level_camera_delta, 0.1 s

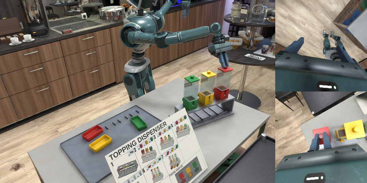R 452 512 1120, 21 85 -49, -91 -1 -41, 15. L 376 400 1904, 0 100 0, -42 0 -91, 110. Base. Camera 831, -3 50 86, 100 6 0

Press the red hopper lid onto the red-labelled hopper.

R500502500500500500485 L500500500 B500500500
